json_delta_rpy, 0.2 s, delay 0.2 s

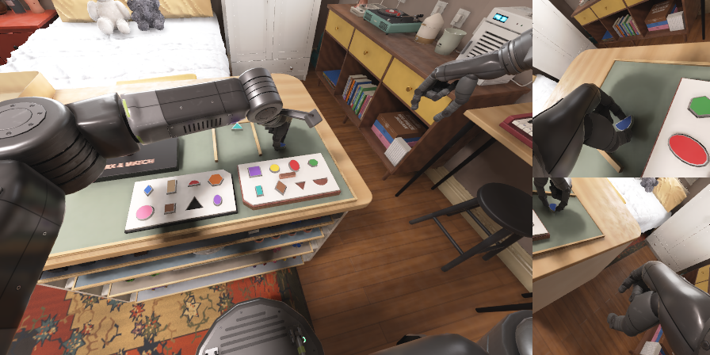R 474 -497 145, -1 0 -100, 90 43 -1, 24, tips 15 20 124, 15 74 126, 6 43 74, -10 40 66, -22 39 60. L 551 -161 24, 0 0 -100, -80 59 0, 6, tips 15 -32 124, 15 -64 126, 6 -43 74, -10 -40 66, -21 -39 60. Base. Camera 152 -21 417, 58 -16 -80, -22 -98 3

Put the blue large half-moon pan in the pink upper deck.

{"left": {"position": {"x": -17.3, "y": -1.8, "z": 25.0}, "rotation": {"roll": 0.1, "pitch": 0.1, "yaw": 4.5}, "grip": 0.00, "thumb": {"thumb_x": 0.8, "thumb_y": -1.0, "thumb_z": -1.2}, "little": {"little_x": 0.9, "little_y": -0.1, "little_z": -1.2}}}
